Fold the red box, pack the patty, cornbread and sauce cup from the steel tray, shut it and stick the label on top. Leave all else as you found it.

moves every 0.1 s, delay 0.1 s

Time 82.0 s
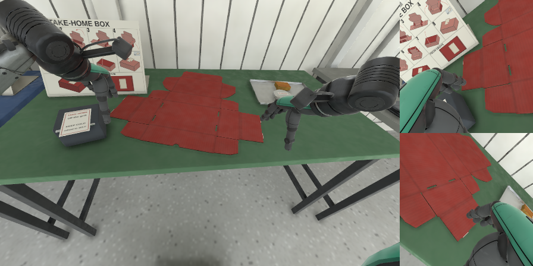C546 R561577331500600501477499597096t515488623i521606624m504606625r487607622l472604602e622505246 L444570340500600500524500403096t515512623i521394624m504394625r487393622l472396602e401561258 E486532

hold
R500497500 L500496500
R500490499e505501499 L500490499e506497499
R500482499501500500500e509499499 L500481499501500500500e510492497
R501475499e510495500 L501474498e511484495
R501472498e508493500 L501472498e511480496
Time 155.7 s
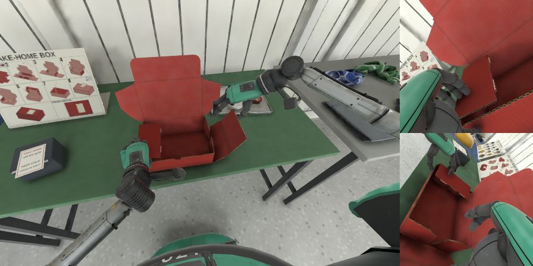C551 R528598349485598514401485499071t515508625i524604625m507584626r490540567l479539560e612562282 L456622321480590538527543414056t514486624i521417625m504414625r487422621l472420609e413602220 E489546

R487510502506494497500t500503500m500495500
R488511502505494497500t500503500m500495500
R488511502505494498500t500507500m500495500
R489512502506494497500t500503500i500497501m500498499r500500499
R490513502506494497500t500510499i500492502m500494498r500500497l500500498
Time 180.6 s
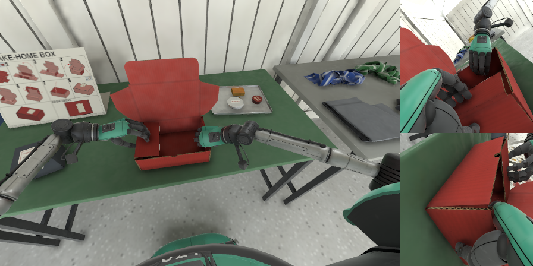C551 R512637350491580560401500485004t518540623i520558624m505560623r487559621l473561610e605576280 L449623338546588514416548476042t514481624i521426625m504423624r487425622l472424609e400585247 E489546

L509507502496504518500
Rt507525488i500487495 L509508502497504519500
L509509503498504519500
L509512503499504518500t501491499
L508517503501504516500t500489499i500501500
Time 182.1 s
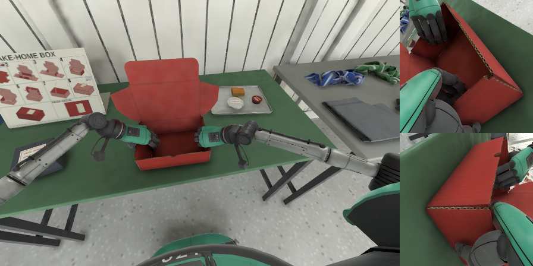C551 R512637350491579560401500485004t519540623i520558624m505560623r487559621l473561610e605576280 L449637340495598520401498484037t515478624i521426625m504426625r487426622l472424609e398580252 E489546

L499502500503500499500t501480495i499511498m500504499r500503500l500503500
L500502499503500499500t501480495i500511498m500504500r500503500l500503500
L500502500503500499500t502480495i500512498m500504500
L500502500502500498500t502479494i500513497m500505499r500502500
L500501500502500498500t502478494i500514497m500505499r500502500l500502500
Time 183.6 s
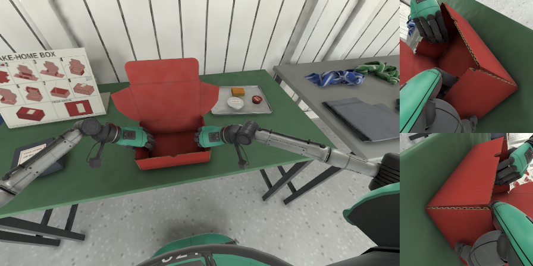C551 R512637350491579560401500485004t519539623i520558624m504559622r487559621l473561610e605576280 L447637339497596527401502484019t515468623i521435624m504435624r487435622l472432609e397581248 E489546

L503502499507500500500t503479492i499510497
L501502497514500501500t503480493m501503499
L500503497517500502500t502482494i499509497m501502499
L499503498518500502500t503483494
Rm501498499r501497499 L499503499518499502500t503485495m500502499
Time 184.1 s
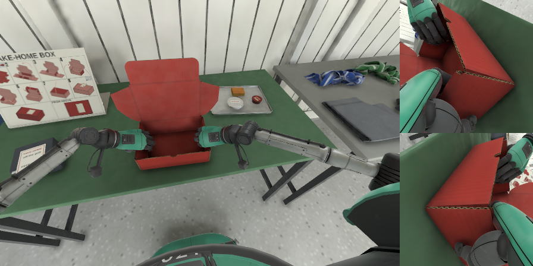C551 R512637350491579560401500485004t520539623i520558624m503559622r487559621l473561610e605576280 L446637339495589545401502484018t514467623i521434624m505435624r487435622l472432609e393582240 E489546

L499504499518499502500t503483495i500511497m500505499r500503500l501504500
L500504500518500503500
L500506500516500503500t501484495
R499503499499500500500 L499508499511500502500t498483494i500509498m500502499
Lt498482494
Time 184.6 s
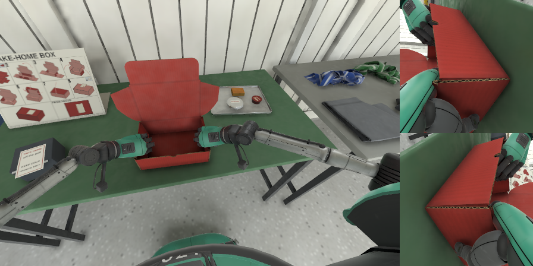C551 R511637350491579560401500485004t520540623i520558624m504559622r488559621l473561610e605576281 L446636340490574566401502483015t519468624i521437624m505438624r487438622l473436609e392583233 E489546

Lt499481494m500502500r500501500l500501500
hold
R499503500 Li499508498r500501500
hold
Lt499479492i499510497m500503499
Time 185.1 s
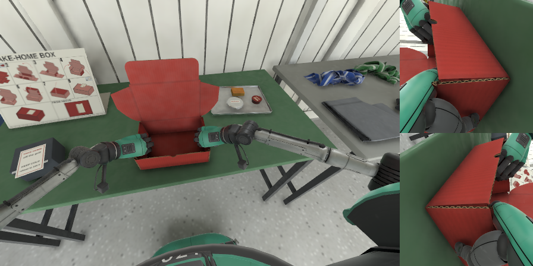C551 R511637350491580560401500485004t520540623i520558624m504559622r488559621l473561610e605576281 L446636340489574566402501482014t519466624i521437625m505438624r487439622l473437609e392583233 E489546

L499513499t500473488i499513495m500504498
L500516498t500472487i499513495m500505498
L499517498t500471487i499514495m500506498r500502500l500502500
hold
L500516498
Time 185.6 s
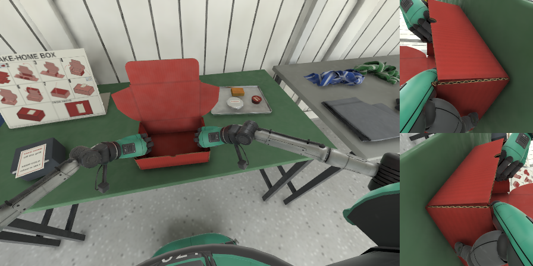C550 R511637350491580560401501485004t520540623i520558624m504559622r488559621l473561610e604576281 L445636341488575565402500481009t518464623i521441624m505440623r487440622l473438609e392583234 E489546

hold
Lm500503499
hold
hold
Rt506524489m500498500 L501518497
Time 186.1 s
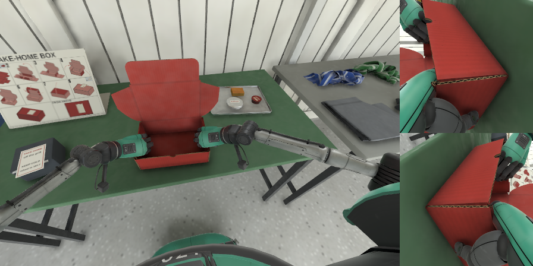C550 R511637350491580560401500485004t520540623i520558624m504559622r488559621l473561610e604576281 L445636341485573567402496482006t520463623i521442623m505442623r487441622l473439609e392583234 E489546

hold
L501519497
hold
hold
hold
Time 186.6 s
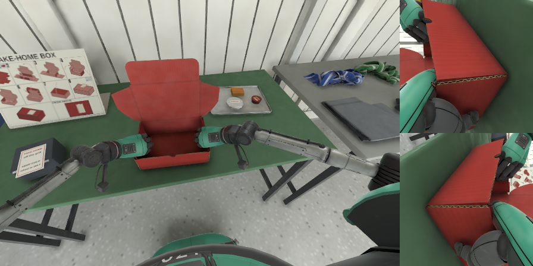C550 R511637350491580560401501485004t520540623i520558624m504559623r488559621l473561610e604576281 L445636341485573567402496483005t520463623i520443623m505442623r487441622l473439609e392584234 E489546

L501520497
L501521497
hold
Li500508497
hold
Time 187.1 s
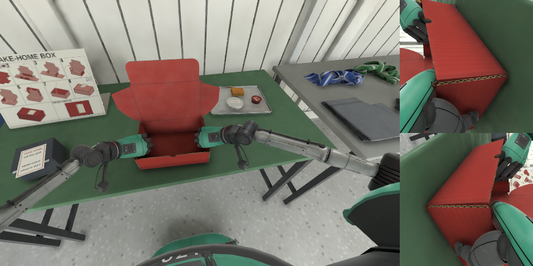C550 R511637350491580560401501485004t520540623i520558624m504559623r488559621l473561610e604576281 L445636342485573567402496483004t520463623i520444623m505443623r487441622l473439609e392584234 E489546

hold
L501522497t499478491i500505498m500499500
Lt498482493i500503499
L500523497t498484494i500502499m500498501
Lt498486495i499501500
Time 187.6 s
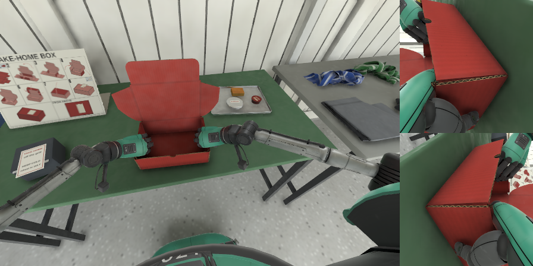C550 R511637350491580560401501485004t520540623i520558624m504559623r488559621l473561610e604576281 L445636342486573567402496483005t520464623i521444623m504442623r487441622l473439609e392584234 E489546

Lt497487495m500498501
L500522497i500501500
Lt498488496i500501500
hold
R498503503501500501500t505520491i500487495 L500520497t498488496i500500499m500499500
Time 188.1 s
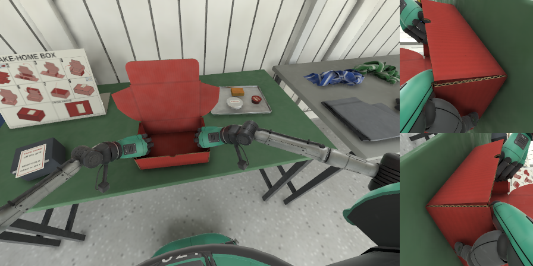C550 R511637350491580560401501485004t520540623i520558624m504559623r488559621l473561610e604576281 L445636342486573567402497483008t518465623i521444624m504440624r487441622l473439609e392584234 E489546

R497503503506501502500t504515494i500490496m499500500r500498499 L499511499502503495500
R497502502511502502500t502510496i500493497m500501500r500499500 L498502501501504497500t499491498i500500499
R498501502509502501500t500504499i499498499m501500500 L499500502t500498499i500501500
R500501501505501501500t498500500i499501500m501500500r500501500l500501500 L502498501t501503500i500500501r500499500l500499500
R501501500503500503500t497500500i499502500m500501500r500502500l500502500 L502498499505503496500t501503500i500499501m500498500r500497500l500497500
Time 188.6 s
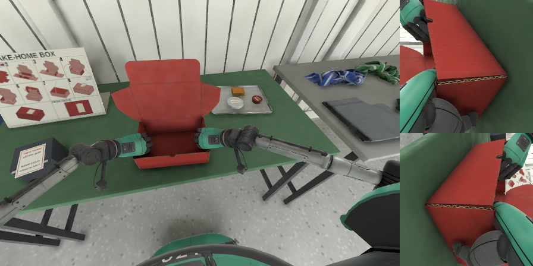C551 R511635349491574567401500487007t523537624i521559624m505560623r488559621l473561610e606578277 L445636341488574566401498484010t518466623i521443623m504439624r487441622l473439609e392582233 E489546

R502499500502500504500i500501500r500501500l500501500 L501496498503502495500i500499500m500499500r500499500l500499500
R501494500499500503500t498500499i500501500m500502500r500501500l500502500 L500492499499502496500i500499500m500499500r500498500l500498500
R500487500495500501500t499499499i500502500m500503500r500503500l500503500 L501485500495502498500t500502500i500498500m500498500r500497500l500497500
R499475499490499499500t498488500i500509501m500509501r500509500l501509500 L502475499490501499500t498507501i500492501m500493501r500491500l500491500
R500467498485499496500t496491500i500506501m500504501r500505500l500505500 L502467498485500499500t498505501i500494501m500497501r500495500l500494500
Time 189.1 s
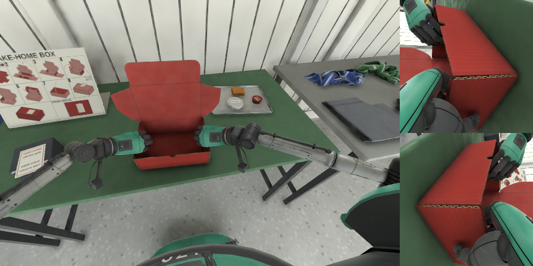C551 R511632349489576564401497487012t520535623i520561624m504563623r488562621l473565610e607576277 L446631340493576564401502487015t519469624i521440624m504437624r487437622l473435609e391581233 E489546

R502462497482499495500t496487500i500510501m500509501r500508500l500508500 L499462497481500499500t497509500i500490501m500492501r500491500l500491500
R504461496481501496500t497495500i501505500m500504501r500504500l499503500 L493461497481499499500t498506500i500493501
R509468497482506498500t498492501i501509501m500509501r500508500l500508500 L477466496484491495500i500494500
R514477499484513500500t499496501i500504501m500504501r500504500l500504500 L460473495488481492500i500498500r500499500l500499500
R518483500486518502500t499494500i500506500m500506500r500507500l500507499 L446479494491474489500t499503500i500496500m500497500r500498500l500497500
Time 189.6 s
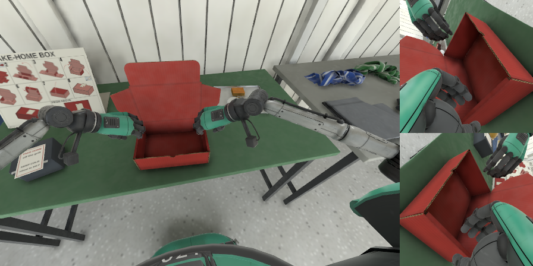C551 R515614346497593536400498496040t515520624i521575626m504575625r488574621l473576610e608566284 L437612337494593537404504473035t516478624i521428625m504428625r487427622l473425609e386571238 E489546

R521486500487519502500t500498500i500501500m500501500r500503500l500502499 L439481495493471489500i500497500m500498500r500499500l500498500
R523489501488520502500t500494500i500505500m500505500r500506500l500506500 L436483495494470489500r500499500
R524489503488520502500t500497500i500502500m500502500r500502500l500502500 L436483496494470489500i500499500m500499500r500499500l500499500e485472474
R523491504488520502500t500494500i500506500m500506500r500506500l500506500 L435483496494470489500t500501500
R522491506488520503500t500498500i500501500m500502500r500502500l500501500 L435482495494470489500
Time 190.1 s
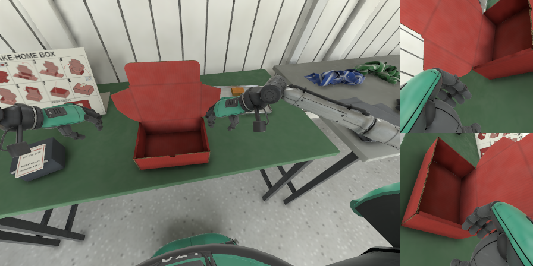C551 R526608346501599517404496529050t515515624i521579626m504579625r488579621l472582609e613562281 L408604334497597524429515431040t515481624i521425625m504425625r487425622l473423609e379561227 E489546

R521493508488519503500t500494500i500506500m500506500r500506500l501504500 L437483495494472489500
R522495512489518502500t500498500i500502500m500502500r500502500l500502500 L442484495494474490500
R523497518493513501500t500493500i500506500m500506500r500507500l501504500 L458489496496481493500
R525499524497509500500t500498500i500502500m500502500r500502500l500503500 L475494498497488496500
R525502531500507500500t500493500i500506500m500506500r500506500l500505499 L489498500
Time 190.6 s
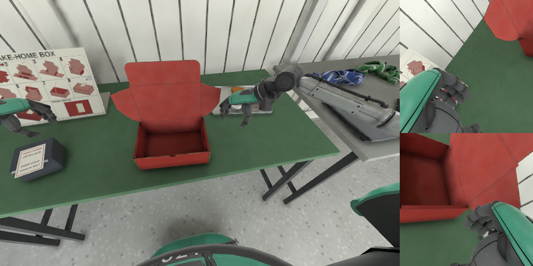C551 R539605353500600500418500557064t515507624i521586626m504587625r488587621l473588609e616558279 L380596332505599516469517406041t515481624i521425625m504425625r487425622l473422609e376550219 E489546

R522504536501506500500t500498500i500502500m500502500r500502500l500501500 L497499500500498500500
R518506539501506499500t500493500i500506500m500506500r500507500l500505498 L500500500
R515507540500505499500t500498500i500502500m500502500r500502500l500503499 L500500500500500500500
R512508541500504500500t500493500i500507500m500507500r500506500l500507497e480507520
R509508543501504500500t500497500i500503500m500503500r500502500l500503499
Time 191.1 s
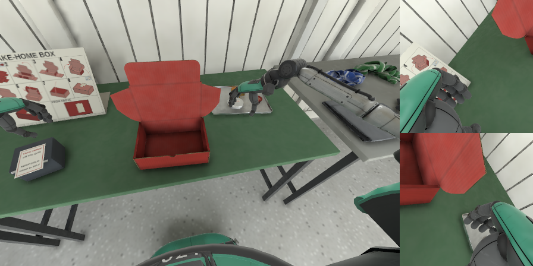C551 R548608373499600499424500565076t515501624i521592626m504592625r488593622l473594607e608562287 L379596332506599516470517406041t515481624i521425625m504425625r487425622l473422609e376550219 E489546

R506507544501504499500t500493500i500506500m500507500r500507500l500505498
R504508542501504499500t500497500i500502500m500503500r500503500l500502499
R503507538501503500500t500495500i500505500m500505500r500505500l500504498
R502506531501502500500r500503500
R501503518
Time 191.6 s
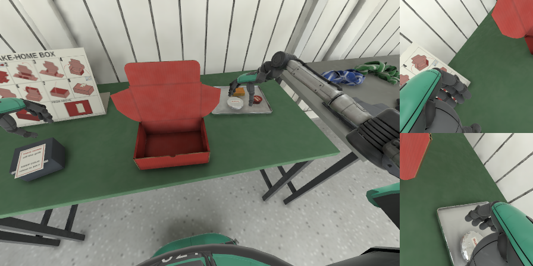C551 R551612393499600499428500569092t515493624i521600626m504600625r487600622l472600605e593564299 L379596332505599516470516406041t515481624i521425625m504425625r487425622l473422609e376550219 E489546

R500501506501501499500
hold
hold
hold
hold
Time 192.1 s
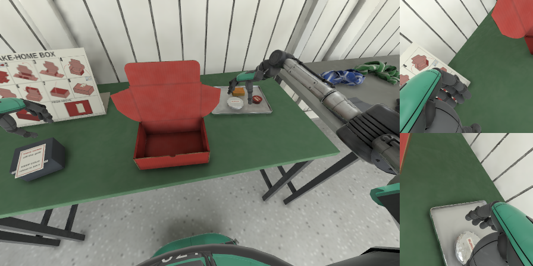C551 R551612395500600500428500570093t515493624i521601626m504600625r487601622l472601604e592564300 L379596332506599516470516406041t515481624i521425625m504425625r487425622l473422609e376550219 E489546

R500499500
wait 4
Ri500501500r500499500
Rt500498499i501502499m501502500r500481499l500492503
Rt500496499i502504499m501504500r501451483l503464504
Rt500495499i502504499m502505500r502444459l507442484
